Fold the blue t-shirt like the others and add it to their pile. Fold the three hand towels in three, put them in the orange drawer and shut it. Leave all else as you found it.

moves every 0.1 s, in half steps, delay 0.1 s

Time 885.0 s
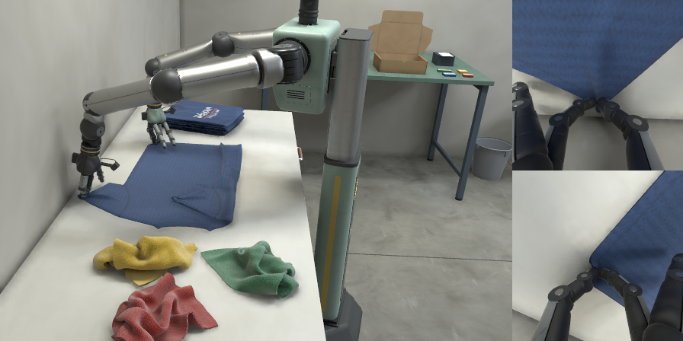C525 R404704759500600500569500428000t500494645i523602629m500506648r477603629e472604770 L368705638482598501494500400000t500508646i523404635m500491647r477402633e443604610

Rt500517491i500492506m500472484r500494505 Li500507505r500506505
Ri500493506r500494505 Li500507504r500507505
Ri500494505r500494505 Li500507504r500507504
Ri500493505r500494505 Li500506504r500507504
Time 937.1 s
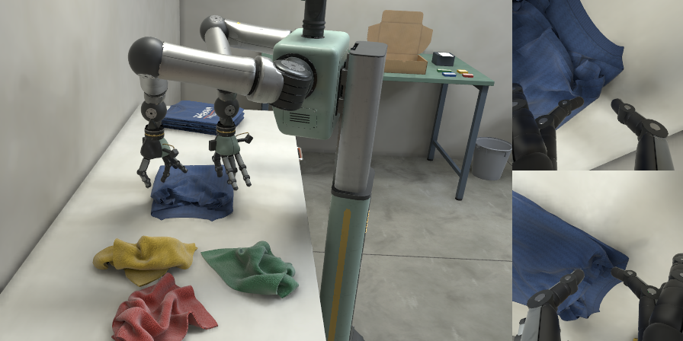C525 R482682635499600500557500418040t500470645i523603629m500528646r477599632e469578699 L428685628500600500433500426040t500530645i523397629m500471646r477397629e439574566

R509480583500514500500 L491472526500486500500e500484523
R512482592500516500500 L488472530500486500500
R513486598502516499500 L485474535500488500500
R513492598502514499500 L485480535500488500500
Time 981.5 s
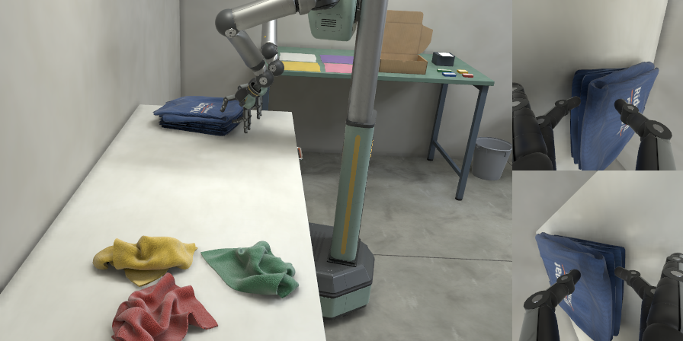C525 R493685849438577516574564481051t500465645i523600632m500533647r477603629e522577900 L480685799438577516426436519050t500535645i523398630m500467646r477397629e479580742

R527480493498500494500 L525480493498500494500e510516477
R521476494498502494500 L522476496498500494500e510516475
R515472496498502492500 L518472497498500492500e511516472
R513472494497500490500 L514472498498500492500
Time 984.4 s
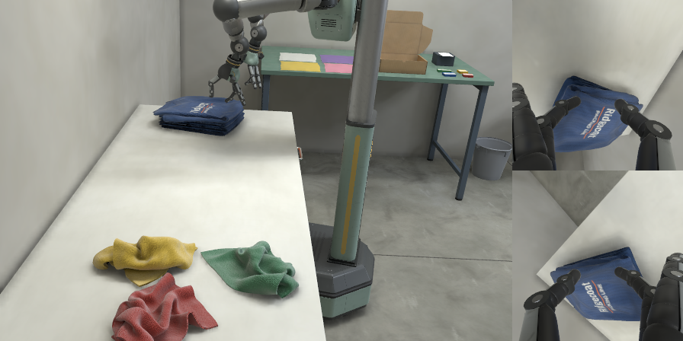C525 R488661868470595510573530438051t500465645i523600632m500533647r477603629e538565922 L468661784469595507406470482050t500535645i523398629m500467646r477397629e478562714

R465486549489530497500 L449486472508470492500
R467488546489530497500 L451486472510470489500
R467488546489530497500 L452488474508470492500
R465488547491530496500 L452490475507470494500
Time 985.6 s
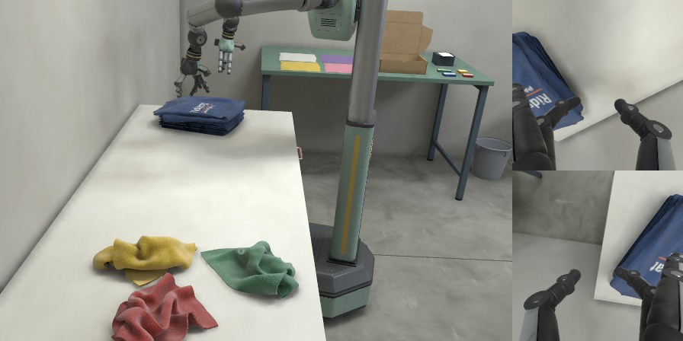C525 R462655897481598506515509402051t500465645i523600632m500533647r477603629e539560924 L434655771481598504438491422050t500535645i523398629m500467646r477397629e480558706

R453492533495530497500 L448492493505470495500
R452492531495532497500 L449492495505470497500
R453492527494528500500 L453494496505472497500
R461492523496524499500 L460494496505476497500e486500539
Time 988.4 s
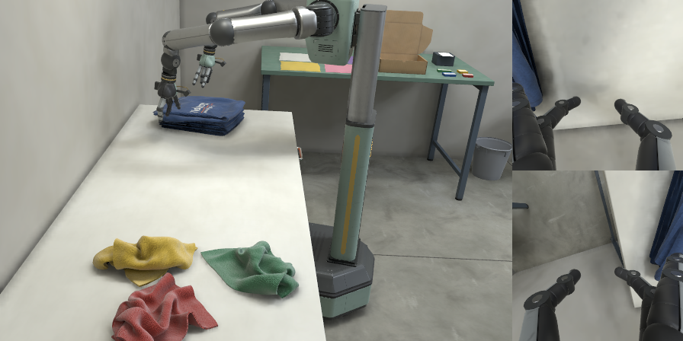C525 R442681909487599504474500403051t500465645i523600632m500533647r477603629e522588907 L413681770487599504475500403050t500535645i523398629m500467646r477397629e476585721

R504534499e493540489 L502536499e498540509
R504536499e493540489 L502538499e497540511
R502536499e493538489 L502536499e499538511
R504534499e493540489 L504532499e496540507
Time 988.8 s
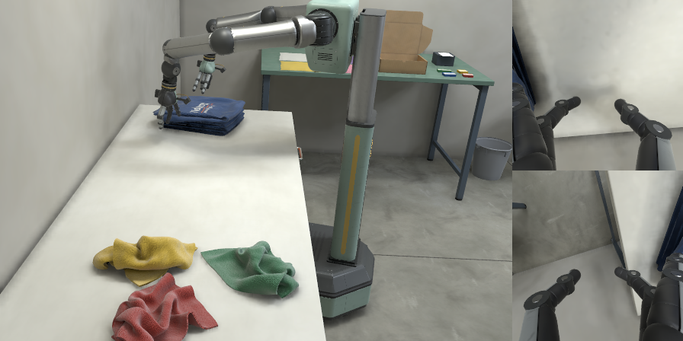C525 R442688909487599504474500403051t500465645i523600632m500533647r477603629e522594907 L413689770487599503475500403050t500535645i523398629m500467646r477397629e476592721

R504532499e494538491 L504532501e498540509
R504528499e494534493 L504528499e498536509
R504516499e494526493 L502516499e498526507
R504504499 L502504499
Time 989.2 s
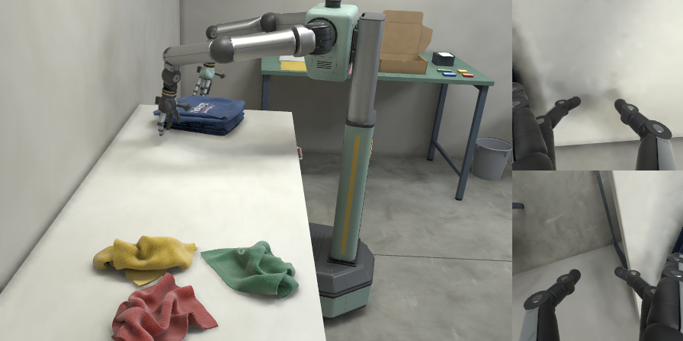C525 R442695909487599504474500403051t500465645i523600632m500533647r477603629e522602907 L413695770487599504475500403050t500535645i523398629m500467646r477397629e476599721

hold
hold
hold
hold
R501500496 L502500501
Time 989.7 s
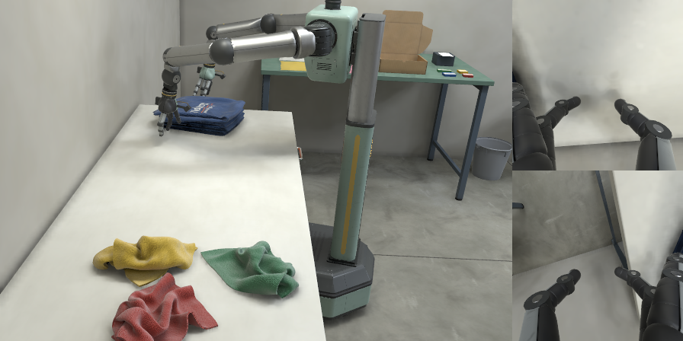C525 R442695909487599504474500403051t500465645i523600632m500533647r477603629e522603908 L413695770486599504475500403050t500535645i523398629m500467646r477397629e476601721

R502500493 L503498505
R501498489 L504498509
R501498487 L506498513
R500498485 L506498515
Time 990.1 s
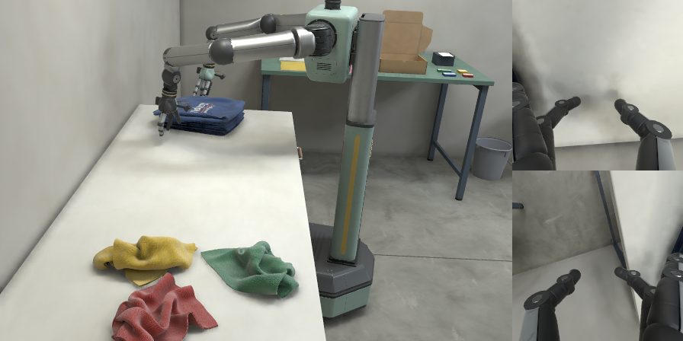C525 R441695908487599504474500403051t500465645i523600632m500533647r477603629e522603907 L413695771487599504475500403050t500535645i523398629m500467646r477397629e476601721

R500498485 L507498517
R500498484 L507498517
R500498484 L506498515
R500498484 L506498515
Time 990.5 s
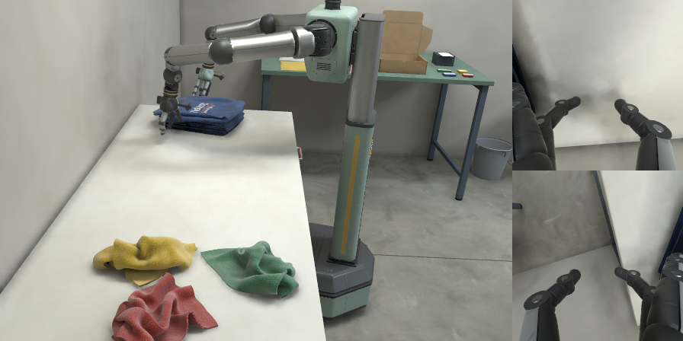C525 R441695905487599504474500403051t500465645i523600632m500533647r477603629e521603906 L414695775487599503475500403050t500535645i523398629m500467646r477397629e475601724

R500498485 L506498515
R500498485 L506498515
R501498487 L507498513
R501498489 L507498511
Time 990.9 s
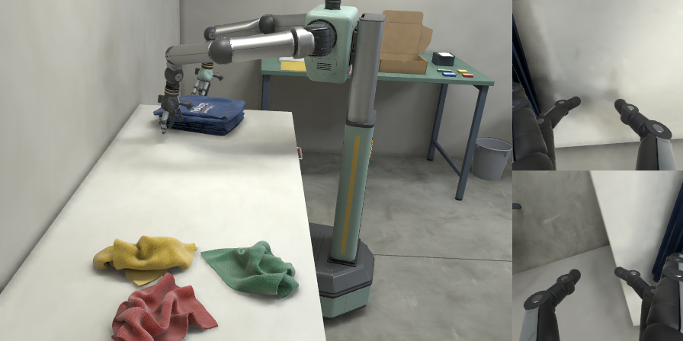C525 R440695902487599504474500403051t500465645i523600632m500533647r477603629e520603905 L415695778487599504475500403050t500535645i523398629m500467646r477397629e475601726

R500498492 L505498509
R500498494
R504498499 L502498499
R506498509 L501498489
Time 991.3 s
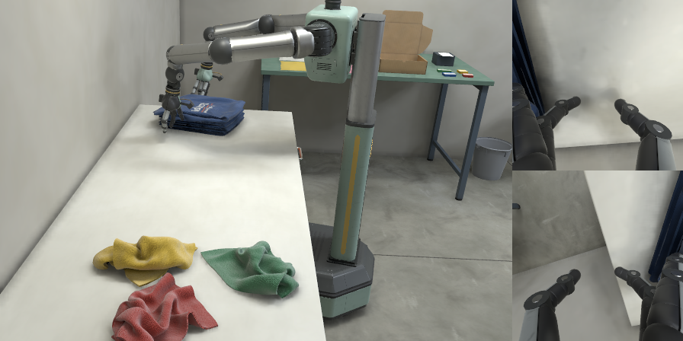C525 R439695900487599504474500403051t500465645i523600632m500533647r477603629e520603904 L415695779487599504474500403050t500535645i523398630m500467646r477397629e475601727

R508498521 L499496480
R513496532 L496496468
R518492537 L496494460
R525490533 L504492460
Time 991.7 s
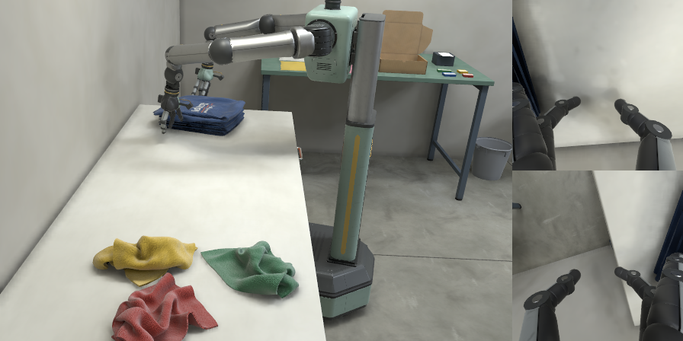C525 R440695904487599504474500403051t500465645i523600632m500533647r477603629e521603906 L414695776487599504475500403050t500535645i523398630m500467646r477397629e475601724

R528488521 L512488466
R533482514 L517484471
R534478512 L519478472
R535472507 L522472475
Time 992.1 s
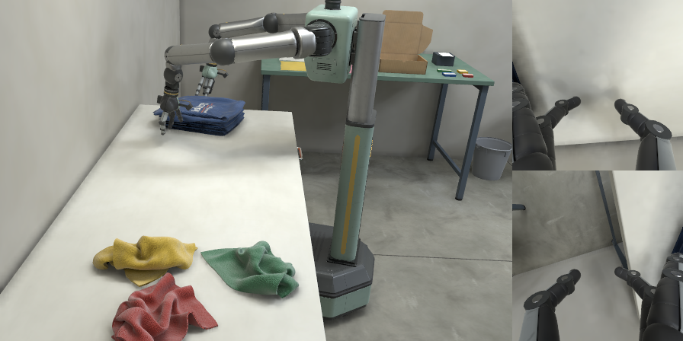C525 R446692910486599504474500403051t500465645i523600632m500533647r477603629e527602913 L415693768486599504474500403050t500535645i523398630m500467646r477397629e477600716

R538468502 L525466479
R538464496 L531462484e511478470
R539464492e523474523 L534460487e508470475
R532468489e514466515 L529466492e506472482
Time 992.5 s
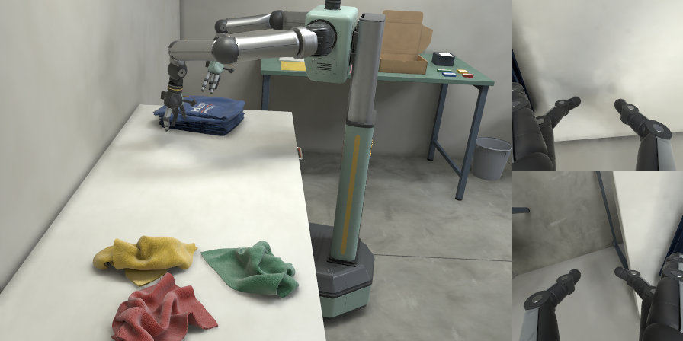C525 R454685910486599504474500403051t500465645i523600632m500533647r477603629e535598922 L421685763486599504475500403050t500535645i523398630m500467646r477397629e480594707

R524474489e508470508 L522474496e500478492
R514488492e502486501 L512488499
L504496499
hold
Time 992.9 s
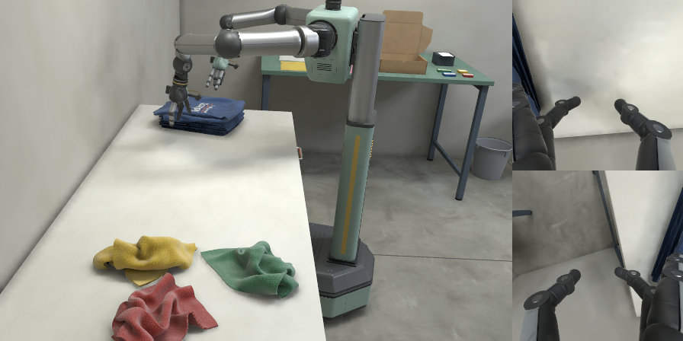C525 R459681909486599504474500403051t500465645i523600632m500533647r477603629e538593924 L425681762486599504475500403050t500535645i523398629m500467646r477397629e481591705

hold
hold
B496501498
B488502494
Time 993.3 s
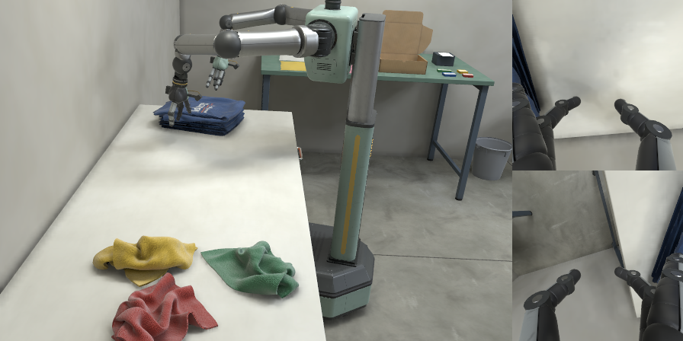C525 R458681908487599504474500403051t500465645i523600632m500533647r477603629e537593924 L425681762487599503475500403050t500535645i523398629m500467646r477397629e481591705

B479504490
B470505486
B463507483
B456508479
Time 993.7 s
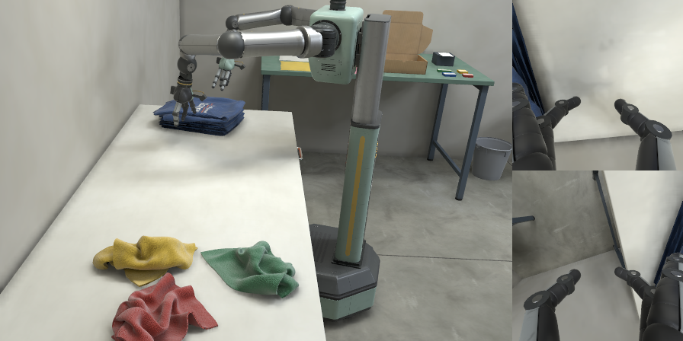C525 R469681909487599504472500404051t500465645i523600632m500533647r477603629e549593922 L431681764487599504472500404050t500535645i523398629m500467646r477397629e486591704

B449510476
B444511473
B439512471
B436513469
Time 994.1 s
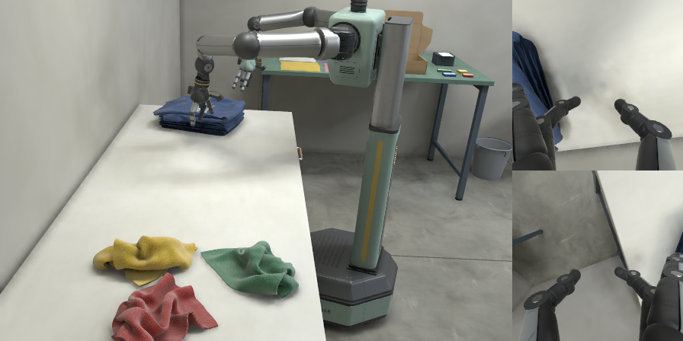C525 R497681907487599505465500406051t500465645i523600632m500533647r477603629e578593915 L449681765487599505465500406050t500535645i523398629m500467646r477397629e499591702

B433513468
B431514467
B432514468
B432514467
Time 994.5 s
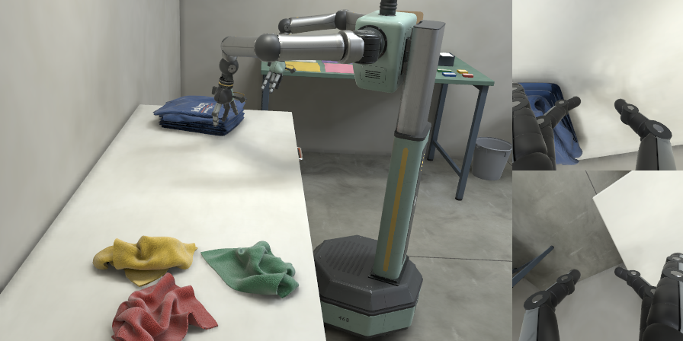C525 R535681902487599506456500410051t500465645i523600632m500533647r477603629e615593902 L474681765487599506456500410050t500535645i523398629m500467646r477397629e517591698

B434513468
B437513470
B441512472
B446511474
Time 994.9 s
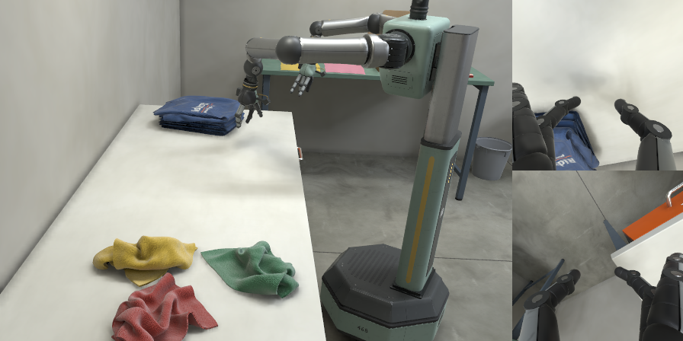C525 R572681894488599507448500415051t500465645i523600632m500533647r477603629e652593886 L498681763488599507448500415050t500535645i523398629m500467646r477397629e534591693

B451509476
B457508480
B465506483
B474505487
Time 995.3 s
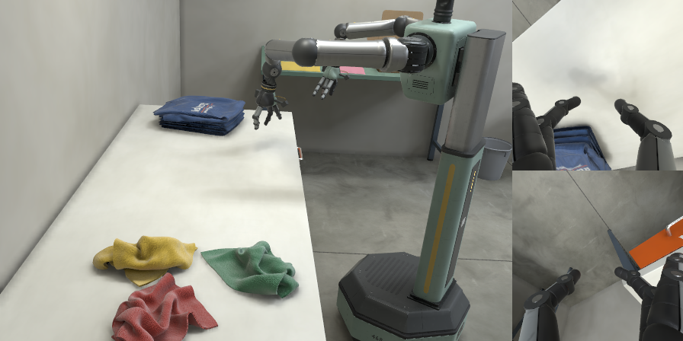C525 R601681884489599508441500419051t500465645i523600632m500533647r477603629e682594869 L517681760489599508441500419050t500535645i523398629m500467646r477397629e549591686

B482503491
B490502496
hold
hold
